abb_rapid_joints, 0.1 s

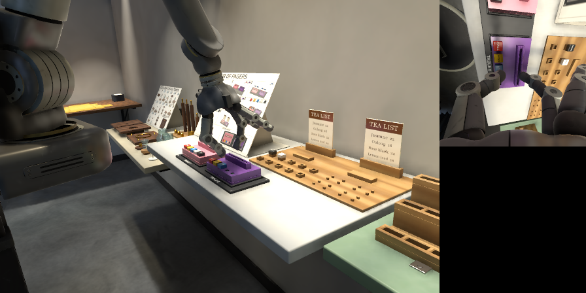R joints 48 19 42 134 -42 27 27, 484 -73 87, 20 -4 -98, 96 -19 20, 27, tips 0 -27 176, 30 123 159, 0 24 178, -30 124 157. Torso joints 781. Base. Camera -46 -681 327, 61 74 -29, 76 -65 -7
MoveAbsJ [48.4,19.0,42.3,134.1,-41.7,27.3,26.6], vmax, fine, tool0;
g_MoveTo 27.0;
Set_thumb [0.0,-26.7,175.9];
Set_index [30.3,123.0,158.6];
Set_middle [0.0,23.6,177.9];
Set_ring [-30.3,124.2,157.4];
Set_torso [781.5];
Set_base [0.0,0.0,0.0];

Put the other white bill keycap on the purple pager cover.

MoveAbsJ [48.2,21.6,43.0,127.8,-41.0,33.5,21.9], vmax, fine, tool0;
g_MoveTo 31.2;
Set_thumb [0.0,-28.5,176.0];
Set_index [30.3,124.7,156.9];
Set_middle [0.0,25.1,178.4];
Set_ring [-30.3,124.8,157.3];
Set_base [-0.2,0.0,0.0];
